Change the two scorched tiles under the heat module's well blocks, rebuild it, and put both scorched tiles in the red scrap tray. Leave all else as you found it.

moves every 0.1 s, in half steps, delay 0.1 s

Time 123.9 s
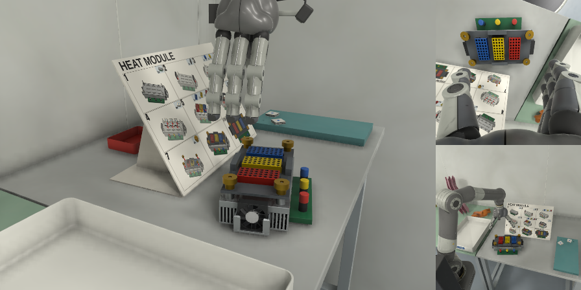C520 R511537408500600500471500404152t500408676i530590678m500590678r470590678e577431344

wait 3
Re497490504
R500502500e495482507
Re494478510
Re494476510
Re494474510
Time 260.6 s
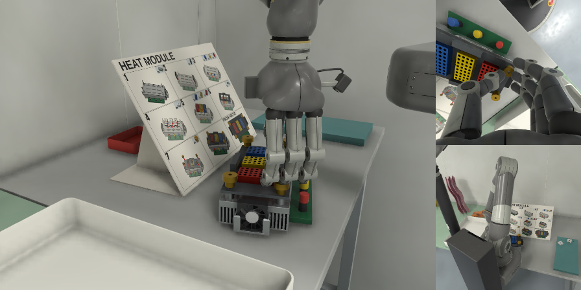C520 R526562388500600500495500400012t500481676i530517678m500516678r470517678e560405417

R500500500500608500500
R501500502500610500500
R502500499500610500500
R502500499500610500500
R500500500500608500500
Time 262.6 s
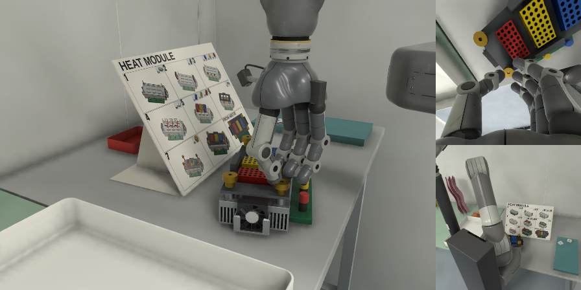C520 R526562388500600500589500545014t500481676i530517678m500518678r470517678e562401382

R500500500502610499500
R500500500500600500500
R500500500500580500500
R501500502500564500500
R502500499500556500500
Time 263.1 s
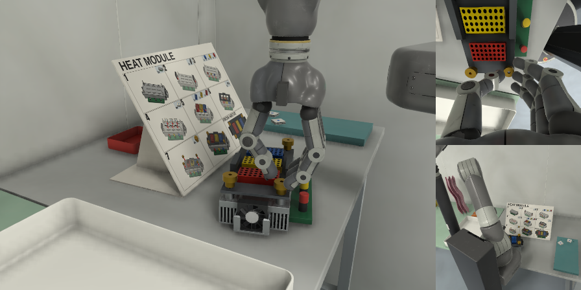C520 R525562388500600500592500461014t500481676i530517678m500518678r470517678e563403374

R502506499500542500500e497512463
R500516500502520499500
R500518500
hold
R501506502m500499501
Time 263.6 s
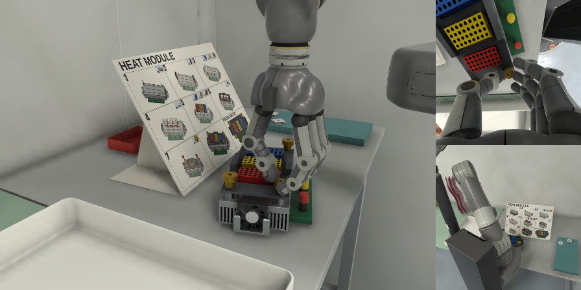C520 R526564388500600500583500444014t500481676i530517678m500518677r470517678e561405368

hold
Rt500499500
R500506500500472500500t500498501m500499502
R500506500500426500500
R499506503500396500500
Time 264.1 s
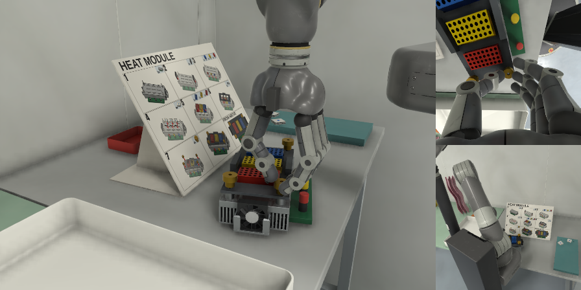C520 R526564387500600500594500466014t500480676i530517678m500518678r470517678e561404371

R499506503500386500500
R498506501498384501500
R498506501498384501500
R498506501500384500500m500497500
R498504501500384500500
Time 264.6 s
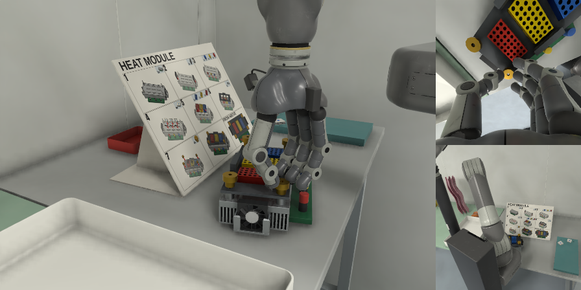C520 R526565388500600500575500567018t500479676i530517678m500520680r470517678e560403381

R500504500500384500500t500501500m500496499
R500504500498384501500m500495498
R500504500498384501500
R500504500500384500500m500494498
R500504500500384500500t500502499
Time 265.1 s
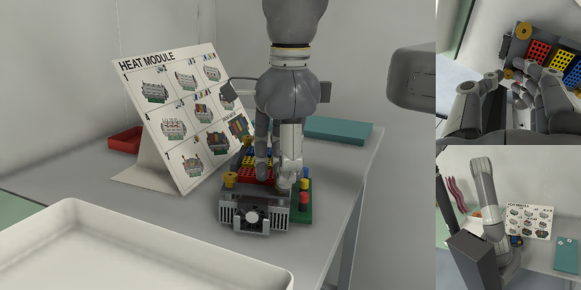C520 R526565388500600500476500597018t500479676i530517678m500520679r470517678e559402390

R500504500500384500500m500494497
R500502500500384500500t500503499m500493497
R500502500500384500500
R498504501500384500500
R498502501500384500500m500492497
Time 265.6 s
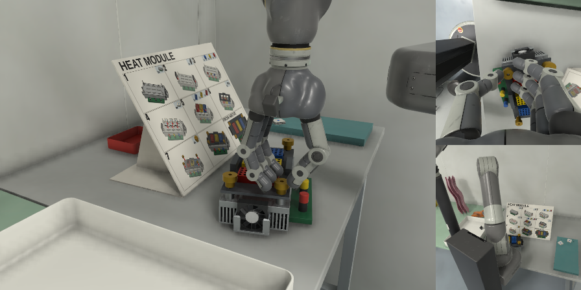C520 R526565388500600500403500524017t500479676i530517678m500519678r470517678e558403398

R499502503500384500500t500504499
R501504502500384500500
R500502500500384500500m500492497
R498502501500384500500t500505499m500491497e497510547
R499502503500386500500t500505500
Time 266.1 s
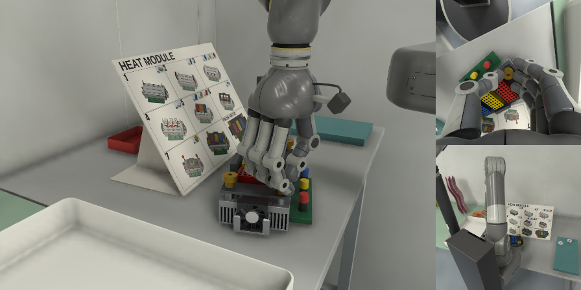C520 R526565387500600501433500425017t500479676i530517678m500519678r470517678e558404408

R499502503500386500500
R498502501500386500500m500490497
R498504501500388500500t500505499
R498504501498388501500m500489497
R498504501497388499500
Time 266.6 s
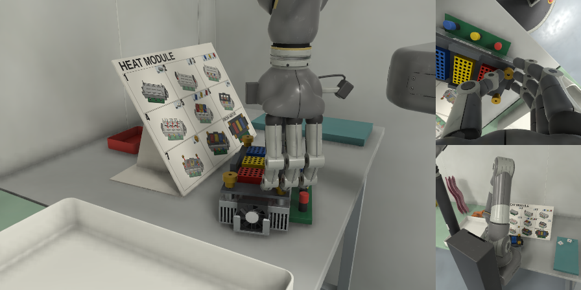C520 R526564388500600500532500405017t500480677i530517678m500520678r470517678e558407418

R498504501500390500500m500488496
R497504499500394500500m500488496
R497502499500404500500t500505498m500487496
R498500501500442500500
R498496501500484500500m500487496
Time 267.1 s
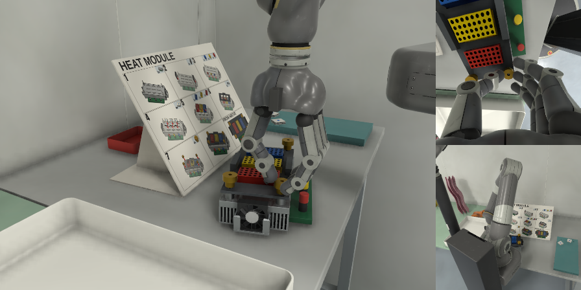C520 R526564388500600500592500462016t500480676i530517678m500520679r470517678e558410426

R497490499500520500500
R498486501498548501500m500487495
R498492501501576502500
R496496502501596502500t500498500m500493497
R497498499500604500500t500497501m500506502
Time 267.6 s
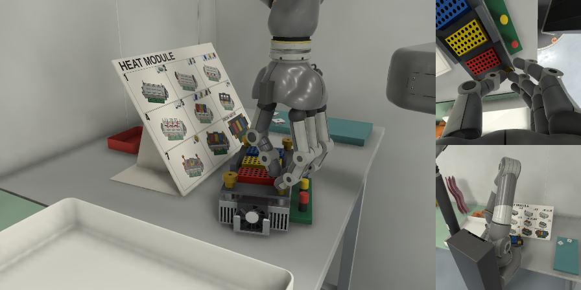C520 R526562388500600500560500420000t500484675i530517678m500507674r470517678e560407421

R500500500500608500500t500496501m500510504
R501500502500608500500
R500500500500608500500m500506502
R500500500500610500500
R500500500500610500500
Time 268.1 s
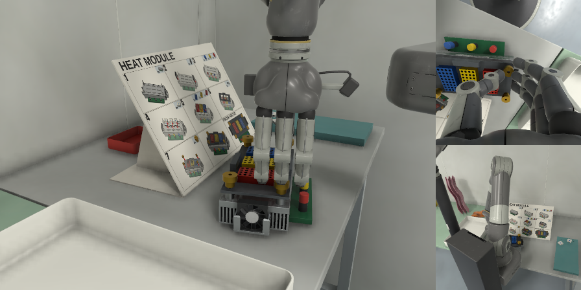C520 R525562388500600500461500408013t500480676i530517678m500517678r470517678e560404411

R500498500500610500500
R500498500500608500500
R502500499500608500500
R500500500500608500500
R500500500500608500500
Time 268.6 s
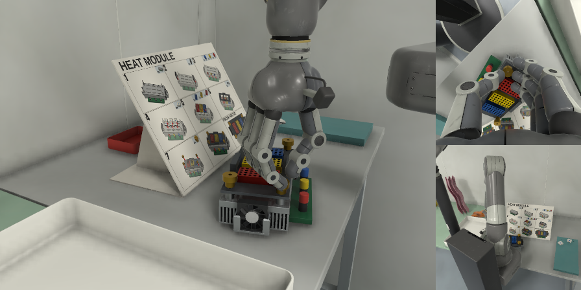C520 R525562388500600500401500488014t500480676i530517678m500518678r470517678e561402402

R500500500500610500500
R500500500500610500500
R500500500501608502500
R500500500502608499500
R502500499500608500500
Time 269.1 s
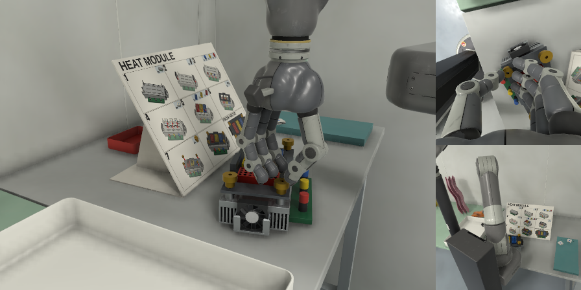C520 R525562388500600500441500581014t500480676i530517678m500518678r470517678e561401394

R500500500500608500500
R501500502500608500500
R500500500501608502500
R500500500502608499500
R500500500502608499500
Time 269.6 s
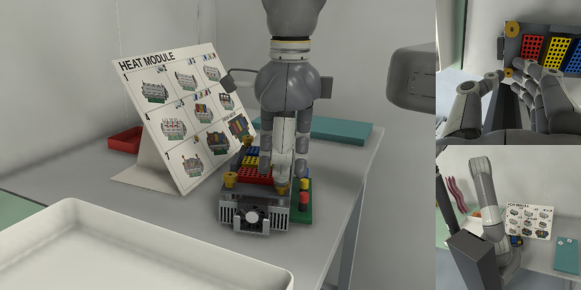C520 R526562388500600500540500592014t500480676i530517678m500518678r470517678e562401385

R500500500500608500500
R502500499500610500500e503502476
R503500501500610500500
R501500502500608500500
R500500500502606499500
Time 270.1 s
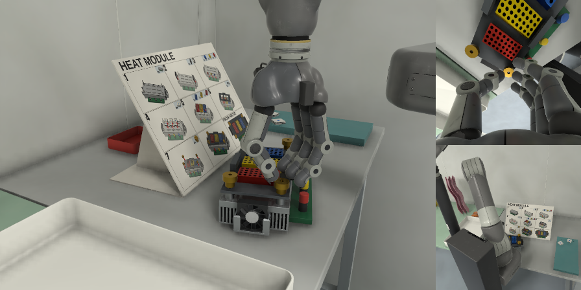C520 R526562388500600499599500511014t500480676i530517678m500518678r470517678e563402378

R500500500502598499500
R500500500501588502500
R500504500501568502500
R500514500500532500500e483514475
R500518500
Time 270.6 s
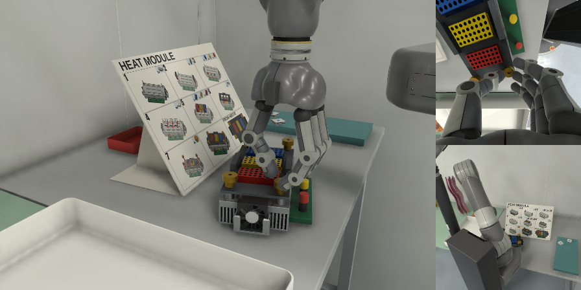C520 R526563388500600500583500444014t500480676i530517678m500518678r470517678e562404369

R500512500
hold
hold
R498506501502452499500
R498506501500404500500m500501502
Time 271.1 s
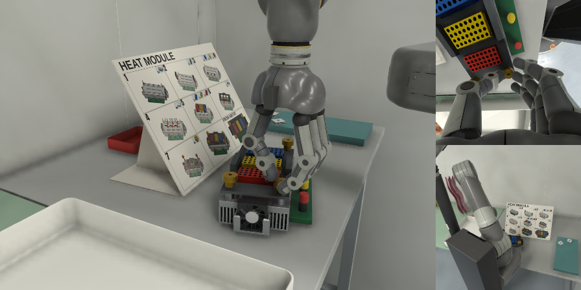C520 R526564388500600500590500456014t500480676i530517678m500517677r470517678e561404369

R499506503500386500500
R499506503500382500500
R498506501500382500500m500500502
R498504501500384500500t500501501
R500504500498384501500
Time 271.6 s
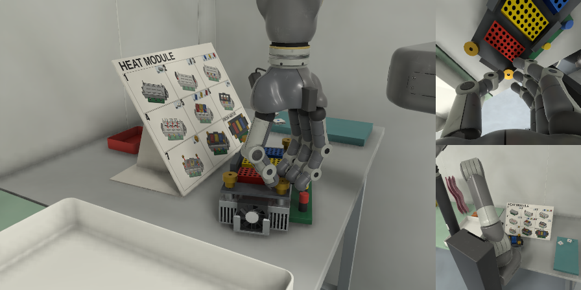C520 R526564388501600500581499558018t500480676i530517678m500521680r470517678e560403379

R500504500498384501500m500496499
R500504500500384500500
R500504500500384500500t500501500m500495498
R500504500500384500500m500494498
R501504502500384500500
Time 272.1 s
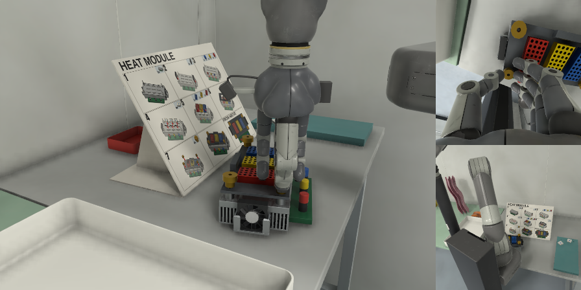C520 R526564388500600500487500599018t500480676i530517678m500520680r470517678e559402388

R501504502500384500500m500493498
R501504502500384500500m500493497
R500504500500384500500m500493497e494506541
R501504502500384500500t500502499m500493497
R499504503500384500500m500492497
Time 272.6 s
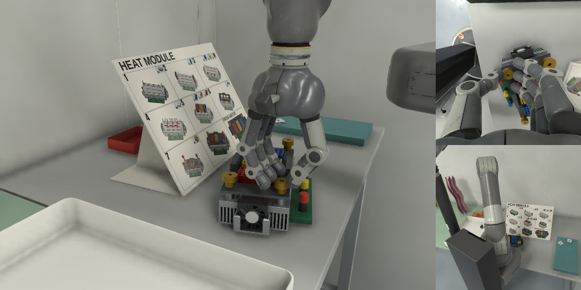C520 R526564388500600500406500535017t500479676i530517678m500520679r470517678e559403398

R498504501500384500500m500492497
R499504503500384500500t500503499
R499504503500384500500m500491497
R499504503500384500500
R498504501500384500500
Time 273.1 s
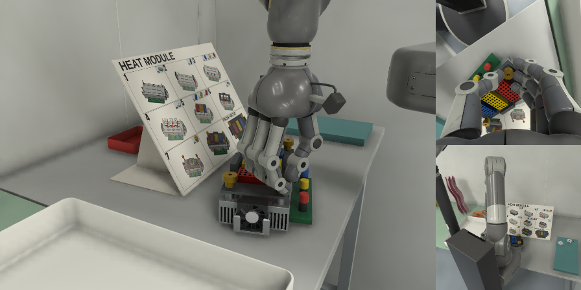C520 R526564387500600500426500433017t500479676i530517678m500519679r470517678e558404407

R499504503500384500500
R498504501500384500500t500504500m500490496
R498504501498384501500
R496504502498384501500m500489496
R496504502500386500500
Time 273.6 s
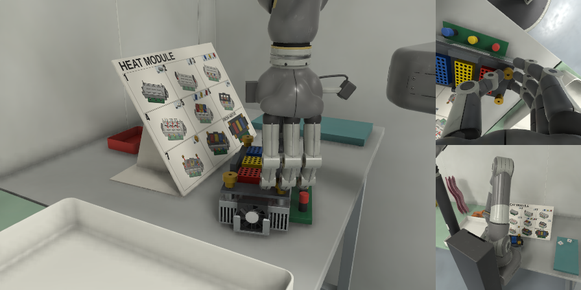C520 R526564388500600500524500403017t500480676i530517678m500519678r470517678e558406417

R496504502500388500500
R498504501500392500500m500488496
R498504501498394501500t500504499
R497502499498424501500
R497498499500468500500m500487496
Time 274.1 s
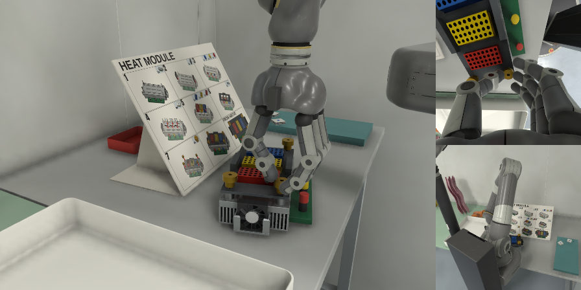C520 R526564388500600500592500460016t500480676i530517678m500519678r470517678e558409425

R497492499500508500500
R497488499500536500500t500505499
R496490502500564500500
R496494502501588502500t500499500
R496498500501602502500m500501500
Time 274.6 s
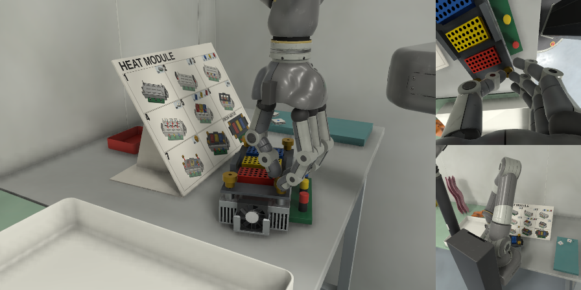C520 R526562388500600500566500425001t500484675i530517678m500508675r470517678e560407421

R500500500500608500500t500497501m500508503
R498498501500608500500t500498500m500509503
R500498500500608500500m500507502
R500500500500610500500t500499500
R500500500500610500500
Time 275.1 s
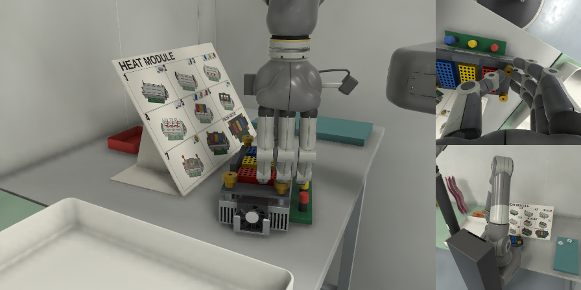C520 R526562388500600500468500405013t500481676i530517678m500517678r470517678e561404412

R501500502500608500500
R500500500500608500500
R502500499500608500500
R500500500501610502500
R500500500500610500500
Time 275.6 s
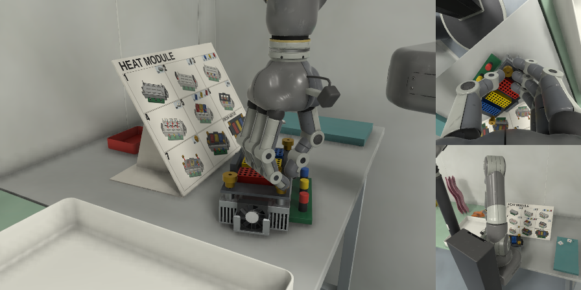C520 R525562388500600500402500480014t500481676i530517678m500517678r470517678e561402402

R500500500500608500500
R500500500500608500500
R502500499500608500500
R501500502500608500500
R500500500500608500500
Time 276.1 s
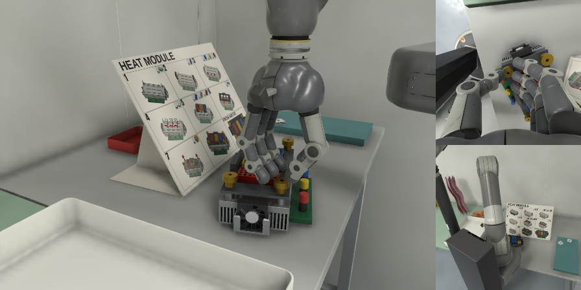C520 R526562388500600500434500575014t500481676i530517678m500517678r470517678e562401395

R500498500500610500500
R500498500502608499500
R500500500502608499500
R500502500501608502500
R500500500501608502500
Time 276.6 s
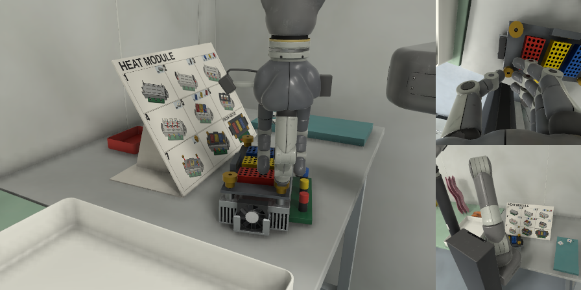C520 R525562388500600500532500595014t500481676i530517678m500517678r470517678e562401386

R500500500500608500500e503502474
R500500500500608500500
R501500502502610499500
R502500499502610499500
R499500498500608500500
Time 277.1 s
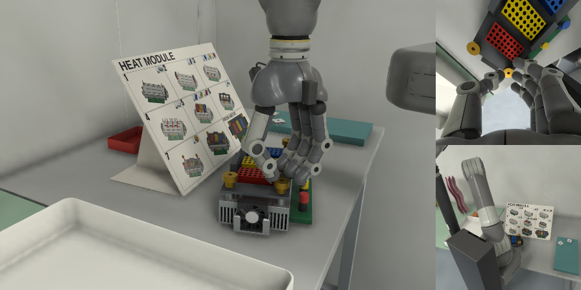C520 R526562388500600500598500519014t500481676i530517678m500517678r470517678e563402377

R500500500500600500500
R501500502500586500500
R500500500500576500500
R500508500500550500500
R501518502502520499500e480514483
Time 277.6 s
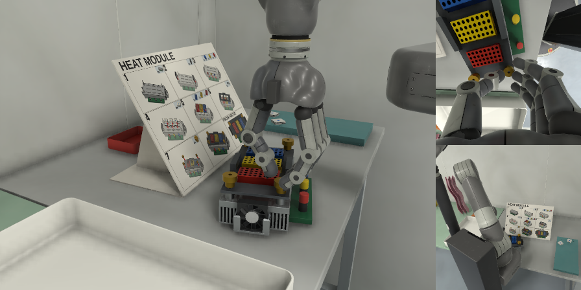C520 R525563388500600500584500445014t500481676i530517678m500517678r470517678e563404370

R501516502e483510488
Re491506496
Rm500501502
hold
R501508502501494502500m500501503
